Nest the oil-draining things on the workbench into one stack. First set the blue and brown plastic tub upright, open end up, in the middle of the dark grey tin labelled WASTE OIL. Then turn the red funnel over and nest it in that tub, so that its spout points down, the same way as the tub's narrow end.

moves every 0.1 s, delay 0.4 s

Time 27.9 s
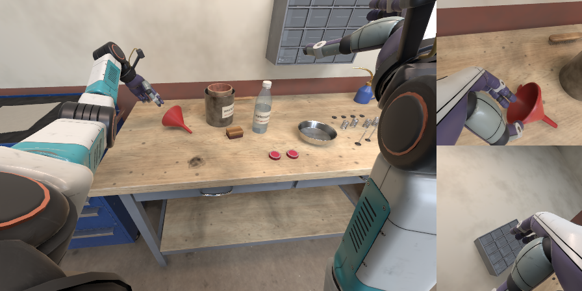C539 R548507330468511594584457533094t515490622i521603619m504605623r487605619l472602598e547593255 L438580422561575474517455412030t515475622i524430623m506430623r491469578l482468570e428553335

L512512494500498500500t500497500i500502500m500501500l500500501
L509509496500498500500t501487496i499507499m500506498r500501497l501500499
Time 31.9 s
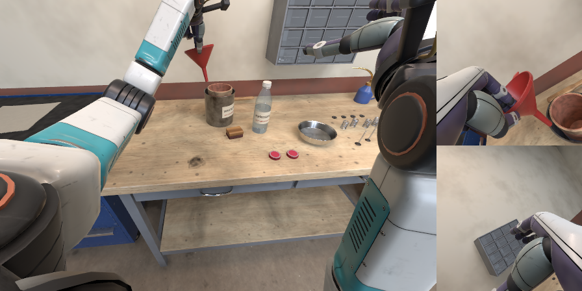C539 R548507330469511594584457533094t515490622i521603619m504605623r487605619l472602598e547593255 L485530426499596527518527405000t516460621i525447621m509447622r492471564l483469556e449546343

L520510502505501506500e508503500
L512505501503501503500
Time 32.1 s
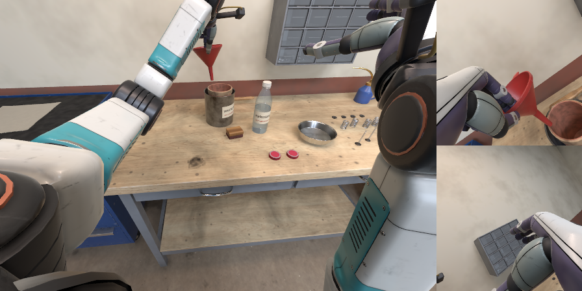C539 R548507330469511594584457533094t515490622i521603619m504605623r487605619l472602598e547593255 L492531428491593535514536408000t516460621i525447621m509447622r492471564l483469556e454547343

hold
hold
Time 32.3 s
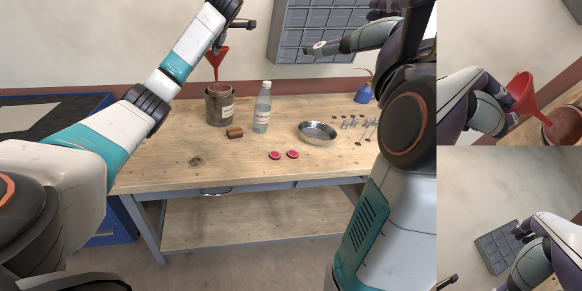C539 R548507330469511594584457533094t515490622i521603619m504605623r487605619l472602598e547593255 L499534429485590540510542410000t516460621i525447621m509447622r492471564l483469556e457549343

hold
L498512500
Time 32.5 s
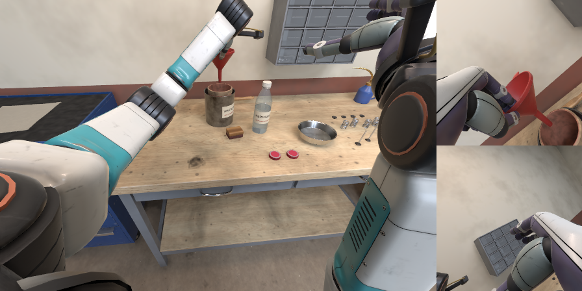C539 R548507330469511594584457533094t515490622i521603619m504605623r487605619l472602598e547592255 L503536430481588544507546411000t516460621i525447621m509447622r492471564l483469556e459550342

L497525500
L496534500500500499500
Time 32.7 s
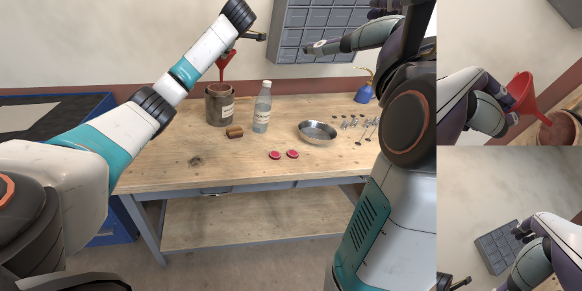C539 R548506330468511594584457533094t515490622i521603619m504605623r487605619l472602598e547592255 L504536430481587545506547412000t516460621i525447621m509447622r492471564l483469556e459549342

L496538499
L497538498
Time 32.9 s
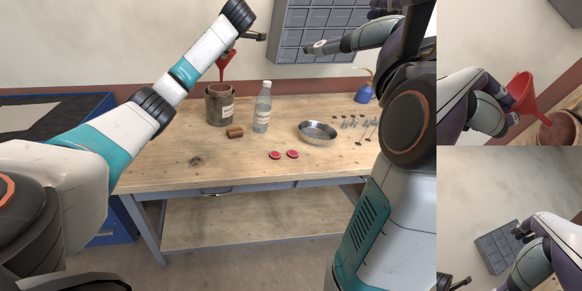C539 R548506330468511594584456533094t515490622i521603619m504605623r487605619l472602598e547592255 L504536430481587545506547412000t516460621i525447621m509447622r492471564l483469556e459550342

L499535499
L500529500t504475486i497508497m496514492
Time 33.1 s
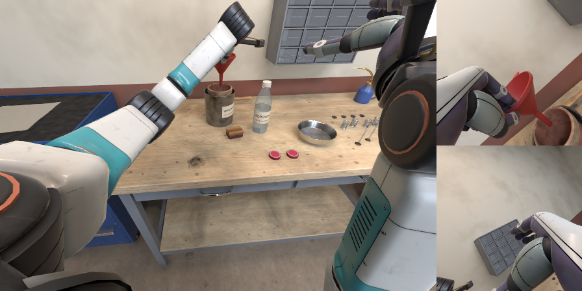C539 R548506330468511594584457533094t515490622i521603619m504605623r487605619l472602598e547592255 L503542430481587545506547412000t516460621i525447621m509447622r492471564l483469556e457553342

L500524500
L500518499
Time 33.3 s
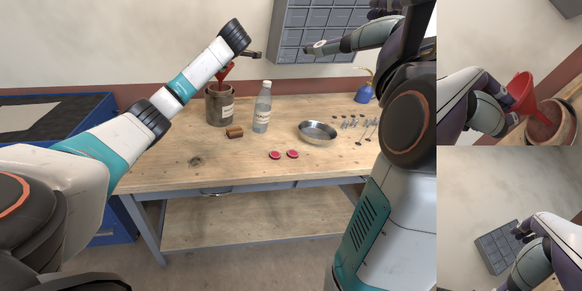C539 R548507330468511594584457533094t515490622i521603619m504605623r487605619l472602598e547592255 L503550430482587545507547412000t516460621i525447621m509447622r492471564l483469556e455557340

L500513499e496503498
L500506499m498512493
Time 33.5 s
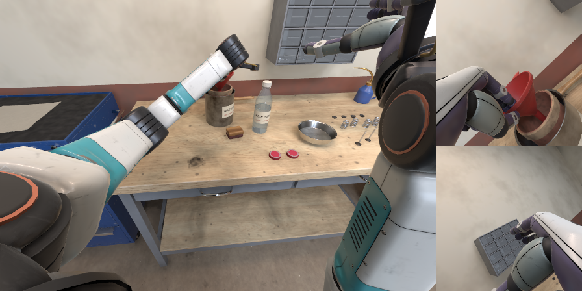C539 R548506330468511594584457533094t515490622i521603619m504605623r487605619l472602598e547592255 L502559430482587545507547412000t516460621i525447621m509447622r492471564l483469556e453561339

hold
hold
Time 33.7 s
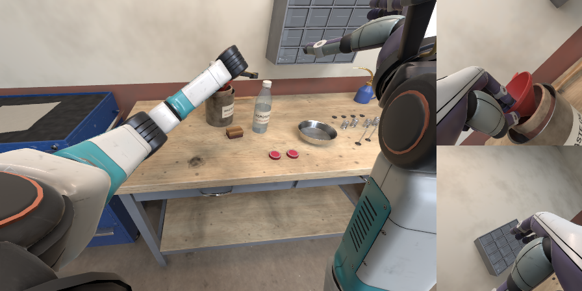C539 R548506330468511594584457533094t515490622i521603619m504605623r487605619l472602598e547592255 L502564430482587545507547412000t516460621i524447621m507447622r492471564l483469556e452564337

Lm500511495
hold
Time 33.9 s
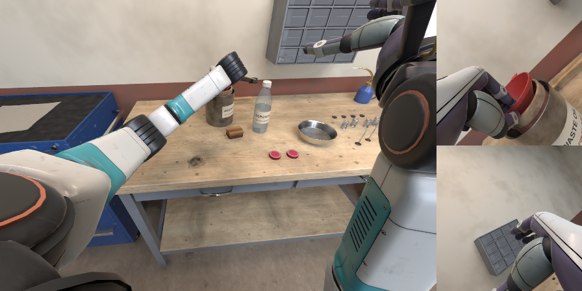C539 R548506330468511594584457533094t515490622i521603619m504605623r487605619l472602598e547592255 L502567430482587545507547412000t516460621i524447621m507448622r492471564l483469556e451565337

Lt503480491i498507498m501507497r500500499
Lt501493497i500502499m500503498r500500499
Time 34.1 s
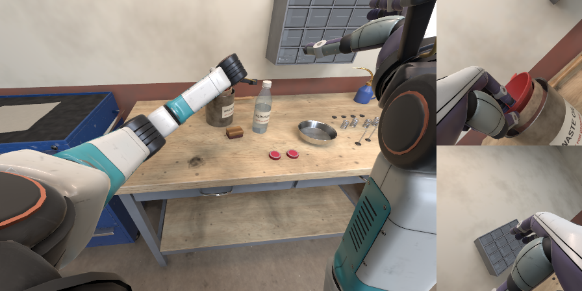C539 R548507330468511594584457533094t515490622i521603619m504605623r487605619l472602598e547592255 L502568430482587545507547412000t516460621i524447621m505448622r492471564l483469556e451565337

L500500500t500501500i500499500m500500499r499500500
Lm499500499r499500500
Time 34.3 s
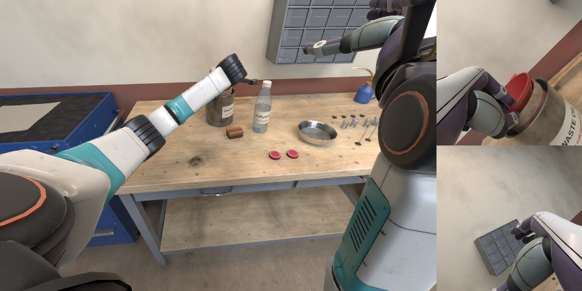C539 R548507330468511594584457533094t515490622i521603619m504605623r487605619l472602598e547592255 L502568430482587545507547412000t516460621i524447621m504448622r492471564l483469556e451565337

Li500499500m499500499r500500499
Lt500500499i500499500m499499499r500500499
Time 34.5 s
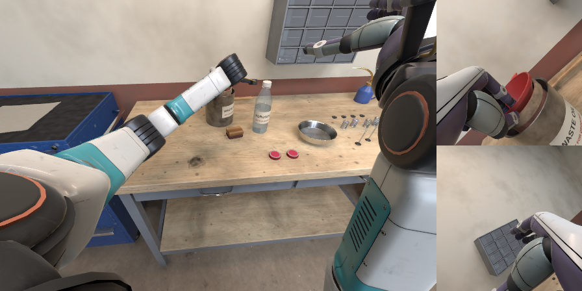C539 R548507330468511594584457533094t515490622i521603619m504605623r487605619l472602598e547592255 L502568430482587545507547412000t516460621i523447621m505447623r492471564l483469556e451565337

Lt500502500i500497501m499497500r500500501l500500501
L500499500t500507500i500491502m500492500r500500503l500501504
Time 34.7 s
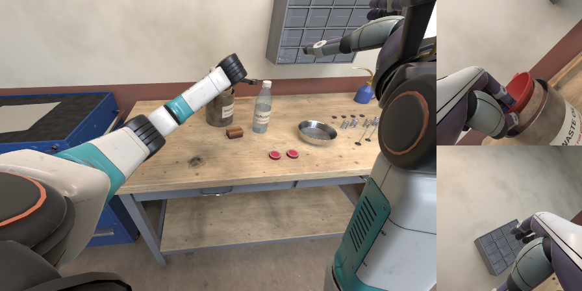C539 R548507330468511594584457533094t515490622i521603619m504605623r487605619l472602598e547592255 L502568430482587545507547412000t515461621i524446621m505446622r492471564l483469556e451565337

L500498500t500510501i500489502m501488501r500499507l500501507
L501494496t500512500i500488501m502487501r500499505l500501508
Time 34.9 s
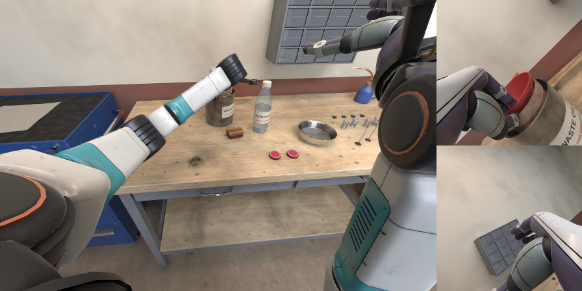C539 R548507330468511594584457533094t515490622i521603619m504605623r487605619l472602598e547592255 L502568430482587545507547412002t515462622i524446621m505446622r492471564l483469556e451565337

L502488491t500512500i500488500m502488500r500500506l500499508
L503481485t500511500i500488500m501489500r499499507
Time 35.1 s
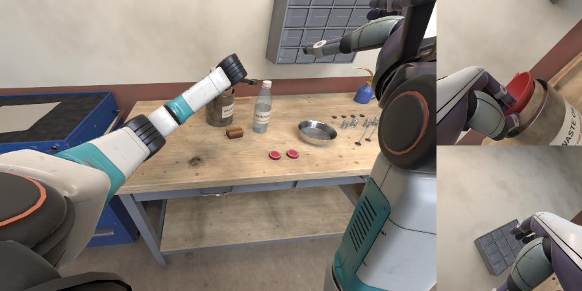C539 R548507330468511594584457533094t515490622i521603619m504605623r487605619l472602598e547592255 L502568430482587545507547412003t515462621i524445621m504445622r492471564l483469556e451565337

L503476481t500511500i500489499m501489500r499498506l500499504
L501474479t500512500i500489499m500489500r499499503
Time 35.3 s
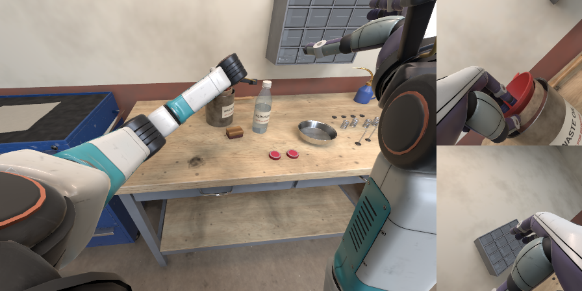C539 R548507330468511594584457533094t515490622i521603619m504605623r487605619l472602598e547592255 L502568430482587545507547412014t515467622i524438623m504438622r492471567l482470559e451564337

L499475479t500512500i500489500m500488500r500499502l500499502
L499478480t500511500i500489500m500489500l500499502
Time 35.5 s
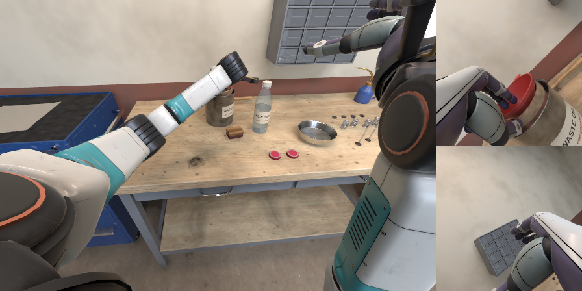C539 R548507330468511594584457533094t515490622i521603619m504605623r487605619l472602598e547592255 L503566428482587545507547412029t515474622i524431624m505431623r492470571l482470564e451564337

L500481482l500499502
L500485486500500500500l500499502
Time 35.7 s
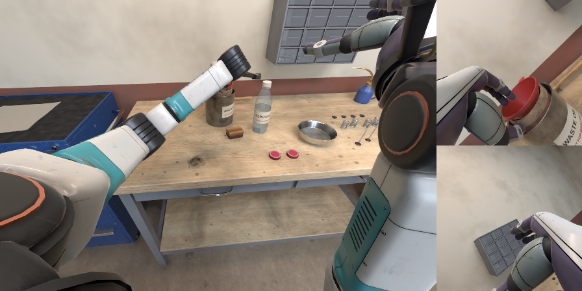C539 R548507330468511594584457533094t515490622i521603619m504605623r487605619l472602598e547592255 L504561424482587545507547412042t515481622i524424623m506424623r491470576l482469567e451563337

L499488489m500499500
L499493493
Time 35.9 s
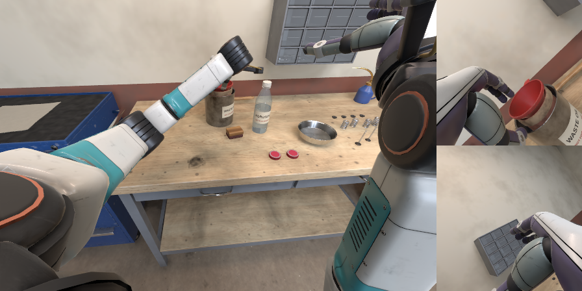C539 R548507330468511594584457533094t515490622i521603619m504605623r487605619l472602598e547592255 L503555419482587545507547412056t515488622i524417623m506417623r491469577l482469568e450562338

hold
L500499500
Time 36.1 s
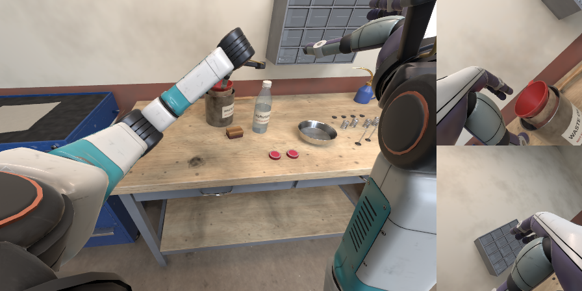C539 R548507330468511594584457533094t515490622i521603619m504605623r487605619l472602598e547592255 L503551415482587545507547412068t515494622i524411623m506411623r491469578l482468569e450561338

hold
hold
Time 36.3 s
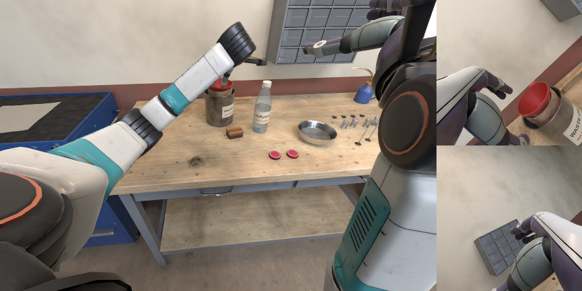C539 R548507330468511594584457533094t515490622i521603619m504605623r487605619l472602598e547592255 L503548413482587545507547412070t515495622i524410623m506410623r491469578l482468570e449561338

hold
hold
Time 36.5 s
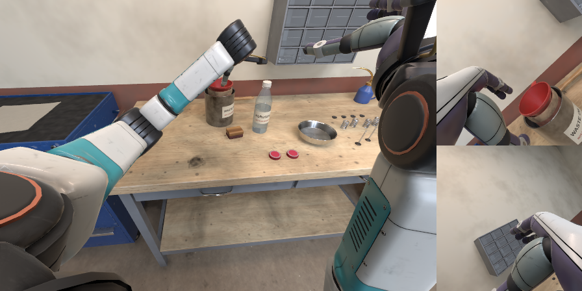C539 R548507330468511594584457533094t515490622i521603619m504605623r487605619l472602598e547592255 L503548412482587545507547412070t515495622i524410623m506410623r491469578l482468570e449561338

hold
hold
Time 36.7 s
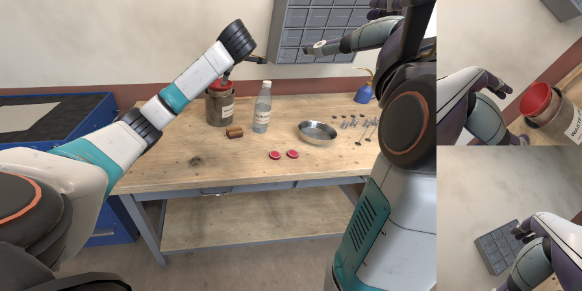C539 R548507330468511594584457533094t515490622i521603619m504605623r487605619l472602598e547592255 L503548412482587545507547412070t515495622i524410623m506410623r491469578l482468570e450561338

hold
hold
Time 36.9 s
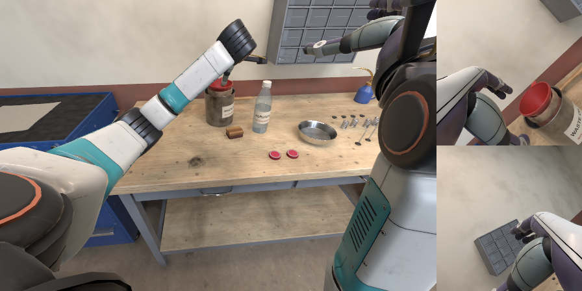C539 R548507330468511594584457533094t515490622i521603619m504605623r487605619l472602598e547592255 L503548412482587545507547412070t515495622i524410623m506410623r491469578l482468570e450561338

hold
hold
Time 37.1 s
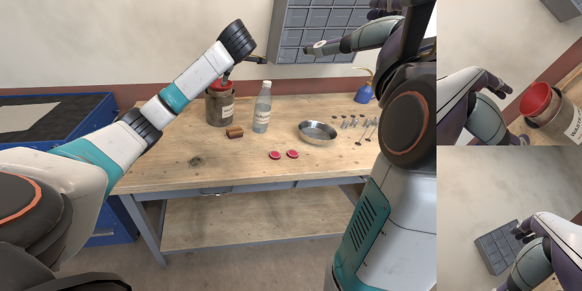C539 R548507330468511594584457533094t515490622i521603619m504605623r487605619l472602598e547592255 L503548412482587545507547412070t515495622i524410623m506410623r491469578l482468570e450561338

hold
hold
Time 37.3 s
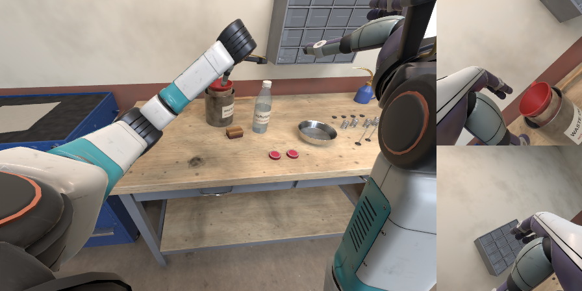C539 R548507330468511594584457533094t515490622i521603619m504605623r487605619l472602598e547592255 L503548412482587545507547412070t515495622i524410623m506410623r491469578l482468570e450561338

done
